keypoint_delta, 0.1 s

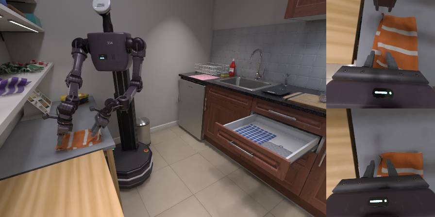R -595 506 746, -39 92 -10, -47 -11 88, 34. L -442 503 829, -59 77 -23, -47 -10 88, 34. Base. Camera 1356, -1 39 92, 100 2 0

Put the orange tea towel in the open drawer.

R500499503499499500499499500 L499499502499501500499501500
